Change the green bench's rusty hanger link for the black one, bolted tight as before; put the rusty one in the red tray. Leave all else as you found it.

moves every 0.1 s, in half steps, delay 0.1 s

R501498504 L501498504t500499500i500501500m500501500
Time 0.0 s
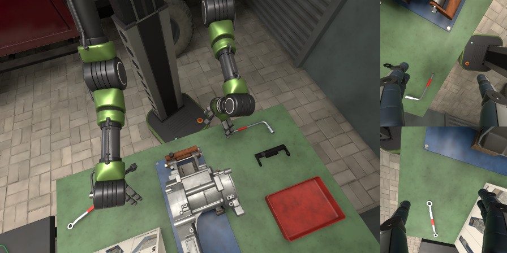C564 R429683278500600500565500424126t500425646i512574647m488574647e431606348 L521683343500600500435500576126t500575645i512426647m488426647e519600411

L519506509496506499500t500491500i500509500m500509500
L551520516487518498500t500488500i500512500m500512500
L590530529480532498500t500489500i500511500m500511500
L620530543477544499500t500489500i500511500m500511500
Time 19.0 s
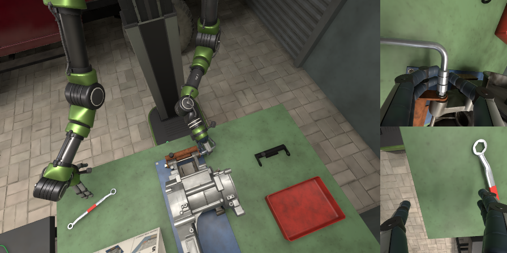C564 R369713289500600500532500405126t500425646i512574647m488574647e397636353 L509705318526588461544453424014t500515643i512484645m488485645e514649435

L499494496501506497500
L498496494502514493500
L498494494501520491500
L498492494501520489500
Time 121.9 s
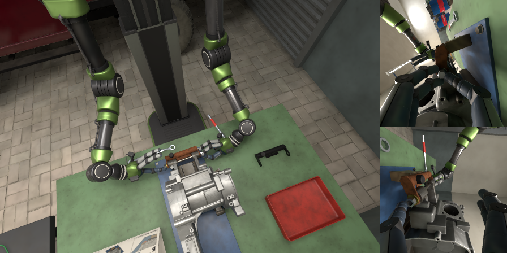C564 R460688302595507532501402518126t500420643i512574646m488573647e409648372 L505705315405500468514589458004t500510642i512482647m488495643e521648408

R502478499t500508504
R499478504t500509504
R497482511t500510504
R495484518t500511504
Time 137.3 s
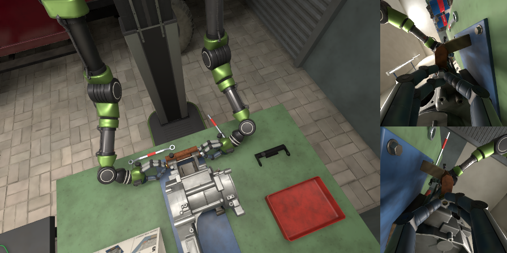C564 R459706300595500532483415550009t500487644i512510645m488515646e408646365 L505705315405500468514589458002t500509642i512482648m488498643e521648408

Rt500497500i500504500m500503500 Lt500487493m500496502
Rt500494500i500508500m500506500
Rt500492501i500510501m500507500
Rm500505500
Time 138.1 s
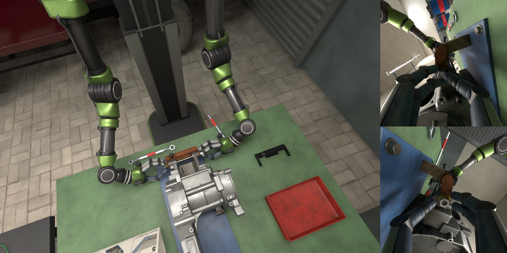C564 R459706300595500532483415550029t500477645i512522646m488523646e408646366 L505705315405500468514589458002t500509642i512482648m488498643e521648408

R499498504553500517500
R499498504584500528500
R499498504600500534500
R497498505605498535500
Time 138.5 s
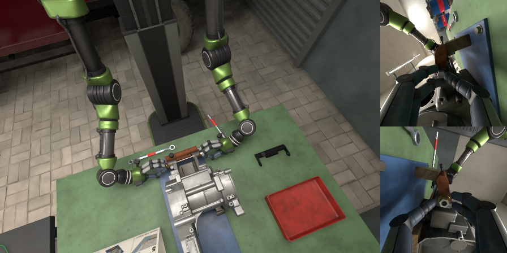C564 R459705301595499532492403521029t500476645i512522646m488523646e408646363 L505705315405500468514589458002t500509642i512482648m488498643e521648408

R497498503599498534500
R497498503584498528500
R499498504566498524500t500504500i500497500m500497500
R499498504540498515500i500496500m500496500
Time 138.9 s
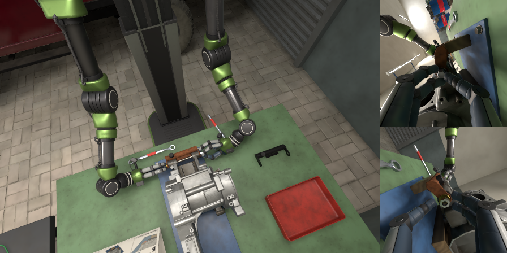C564 R459706301595499531510406467029t500476645i512522646m488523646e409642351 L505705315405500468514589458002t500509642i512481648m488498643e521648408

Rt500500501i500501500m500501500
Rt500504499i500497500m500497500
Rt500502500i500499500m500498500
Rt500505498i500497499
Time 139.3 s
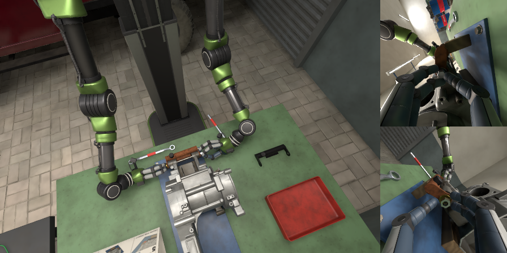C564 R459706301595500532515412455023t500480645i512520646m488520646e409639346 L505705315405500468514589458002t500509642i512481648m488498643e521648408

Rt500502500i500498500m500498500
Ri500499500m500499500
Rt500506498i500496499m500495499
Rt500500501i500500501m500500501
Rt500505498i500496499m500496499
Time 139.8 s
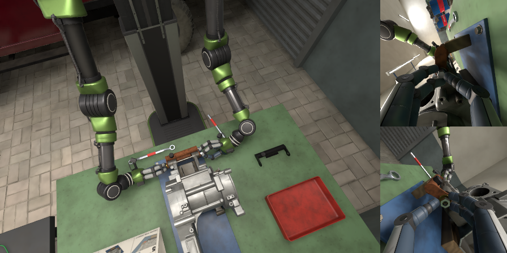C564 R459706301595500532515412456014t500485644i512516645m488516646e409639346 L505705315405500468514589458002t500509642i512481648m488498643e521648408

Rt500508497i500493498m500493497
Rm500492498
Rt500505498i500496499m500494498
R499498503495500497500m500494498
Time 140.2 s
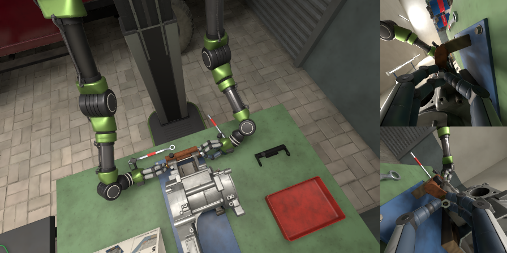C564 R459706301595500532515412456008t500488643i512512645m488515646e409639346 L505705315405500468514589458002t500509642i512481648m488498643e521648408

R499498503472500490500t500505498i500497499m500493498
R498498501444500482500m500494498
R498498501423500474500
R498498501413502470500
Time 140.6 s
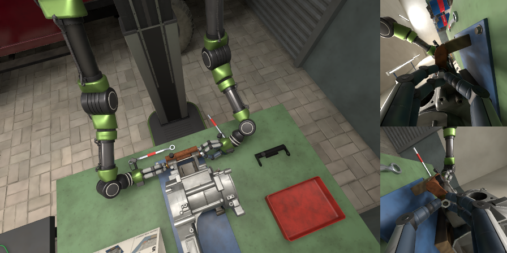C564 R459706301595500532509404473008t500488643i512512645m488514645e409641349 L505705315405500468514589458002t500509642i512481648m488498643e521648408

R498498501411502469500t500507498i500496499m500493498
R498498501411502469500t500508497i500494498m500492497
R498498501411502471500t500509496i500493497m500492497
R498498501416502473500t500509497i500492497
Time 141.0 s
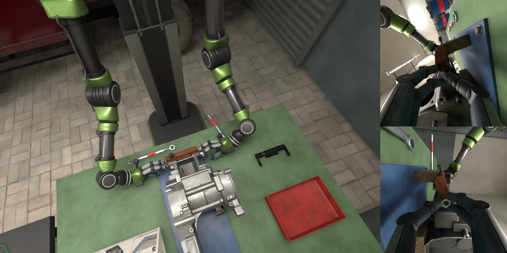C564 R459706300595499533491403523007t500489643i512512645m488513645e408645360 L505705315405500468514589458002t500509642i512482648m488498643e521648408

R498498501440502481500m500492497
R496498499
Rt500507498i500493498m500493498
R496498501t500505499i500495499m500495499
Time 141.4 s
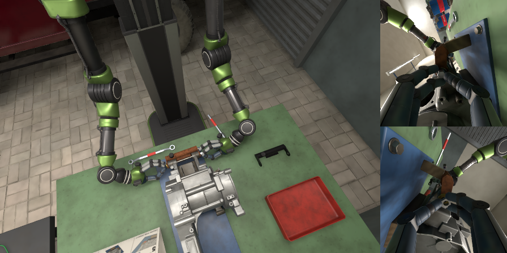C564 R459705300595500532482417552006t500489643i512512645m488513645e408646366 L505705315405500468514589458002t500509642i512482648m488498643e521648408

Rt500505498i500495498 Li500520492m500495503
Rt500506497i500494498m500494498
Rt500507497i500493498
hold
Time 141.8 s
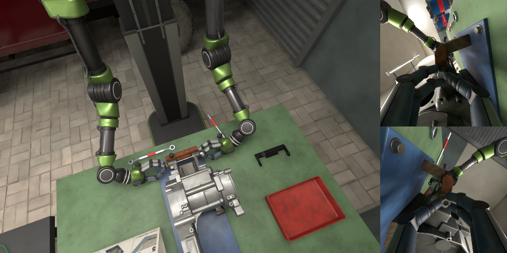C564 R459705300595500532482417553006t500489644i512512645m488513646e408647366 L505705315405500468514589458002t500509642i512482648m488498643e521648408

hold
hold
hold
hold
hold
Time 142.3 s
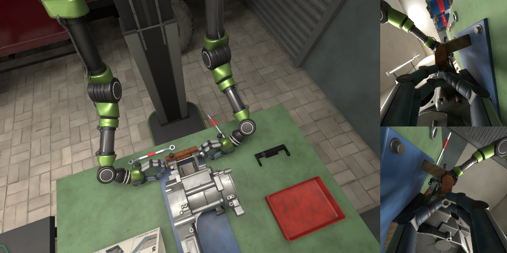C564 R459705300595500532482417552006t500489644i512512646m488512646e408647366 L505705315405500468514589458002t500509642i512482648m488497643e521648408

hold
R489498499496498501500
R480498498493494504500
R470500497482484516500t500506498i500492497m500496499
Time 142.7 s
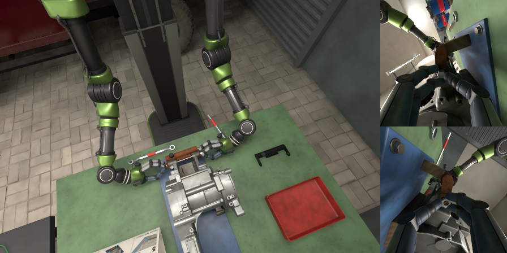C564 R458705300595500532482417553006t500489644i512512646m488512645e408646366 L505705315405500468514589458002t500509642i512482648m488497643e521648408

R465502500473472527500
R463502501461458537500
R461504504457452543500
R465506502454448548500t500507498
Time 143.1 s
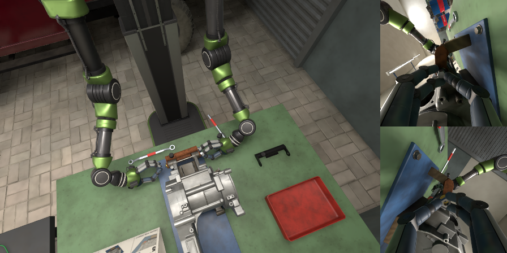C564 R453706300589517543485422561006t500489644i512512646m488511646e407646365 L505705315405500468514589458002t500509642i512482648m488497643e521648408

R470508503455448552500
R476508505456452555500i500492496
R480508508453460558500t500508497i500491496m500494498
R483508514449470560500m500495499
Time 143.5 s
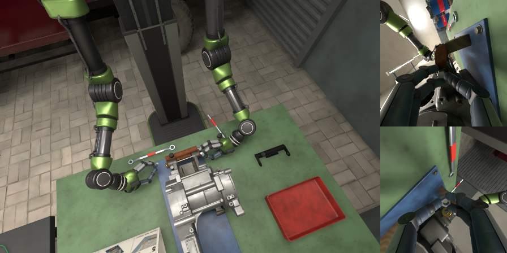C564 R447709300563552557485436575006t500489644i512512646m488512646e409646366 L505705315405500468514589458002t500509642i512482648m488497643e521648408

R484510517445478559500i500492497m500495498
R485512519440482556500m500494498
R484518517436482551500
R484520515436482545500
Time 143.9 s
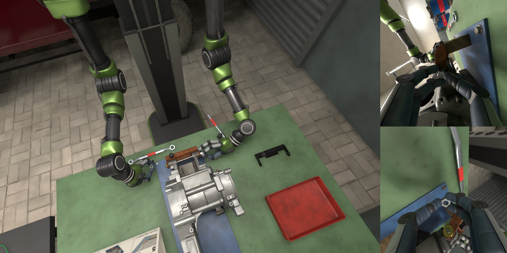C564 R444711302532584543491457590006t500489645i512511645m488512646e411649379 L505705315405500468514589458002t500509642i512482648m488497643e521648408

R483522514438484538500t500510496i500490496m500493497
R485520511447486531500t500511495i500489496m500491497
R486518509458488521500t500512494i500489495
R490518507473492513500
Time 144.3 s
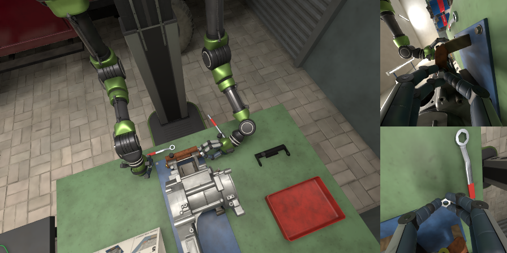C564 R441715303506599512489489599006t500489644i512511645m488512646e407649395 L505705315405500468514589458002t500509642i512482648m488497643e521648408

R495520504t500507497i500492497m500494498
R497522503494498502500
R499524503
R499524503
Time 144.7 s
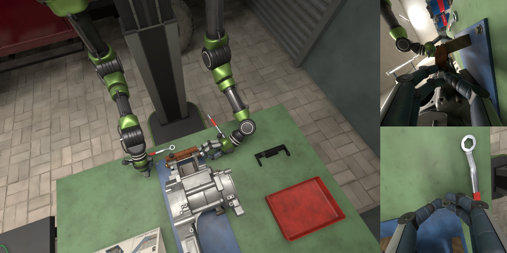C564 R439719303500600500485500599006t500489644i512512646m488512647e404648400 L505705315405500468514589458002t500509642i512482648m488497643e521648408

R499524503
hold
R499508503
Rt500508497i500491496
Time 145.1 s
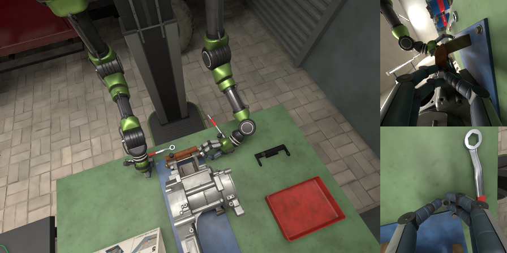C564 R439722303500600500485500599006t500489644i512512646m488512646e405648399 L505705315405500468514589458002t500509642i512482648m488497643e521648408

Rt500510495i500492497m500491496
Rt500512495i500491497m500490496
Ri500490497
Rt500507497i500494498m500494498
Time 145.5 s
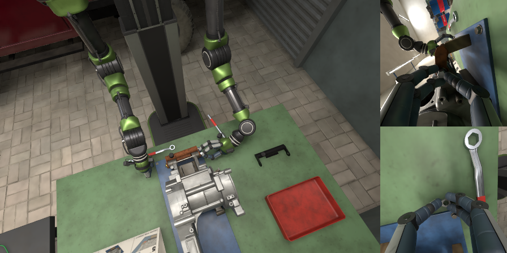C564 R439723303500600500485500599005t500489644i512512646m488512646e405648399 L505705315405500468514589458002t500509642i512482648m488497643e521648408

Rt500501500i500499500m500499500
Rt500499500i500501500m500501500
Rt500498500i500503500m500503500
Rt500497500
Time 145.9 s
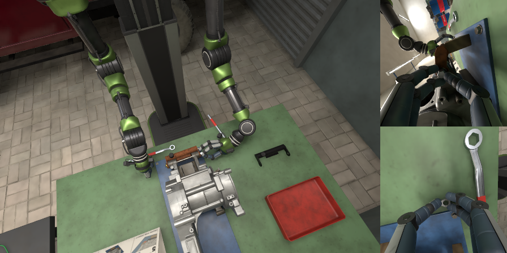C564 R439723303500600500485500599007t500488644i512512646m488512646e405648399 L505705315405500468514589458002t500509642i512482648m488497643e521648408

Rt500498500
Rt500498500i500502500
Rm500502500
Rt500493501i500507501m500507501
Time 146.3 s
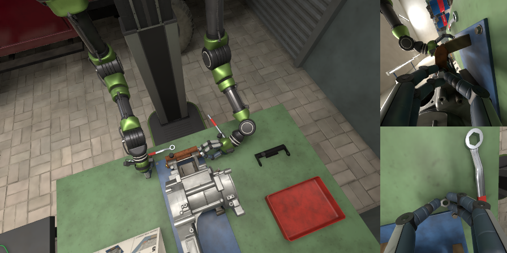C564 R439723303500600500485500599011t500486644i512514645m488514645e405648399 L505705315405500468514589458002t500509642i512482648m488497643e521648408

Rt500491501i500509501m500509501
Rt500490502i500510502m500509502
Rt500491501i500508501m500508501
R497494503t500490501i500510501m500510501
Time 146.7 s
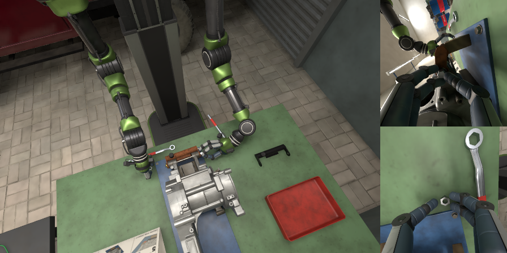C564 R440723303500600500485500599023t500480644i512520646m488520646e405648399 L505705315405500468514589458002t500509642i512482648m488497643e521648408

R497472503t500491501i500509501m500509501
R499448503t500493501i500507501m500507501
R499424503t500501500i500498500m500499500
R499420503t500505500i500495500m500495500
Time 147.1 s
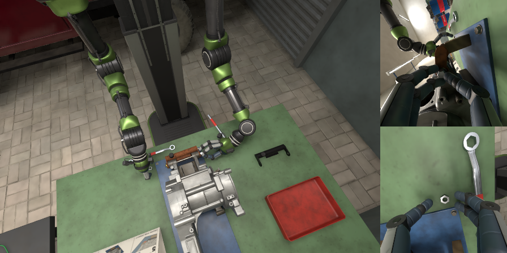C564 R439719303500600500485500599043t500470646i512529647m488529647e404648400 L505705315405500468514589458002t500509642i512482648m488497643e521648408

R499428503
R499446503
R499468503
Ri500499500
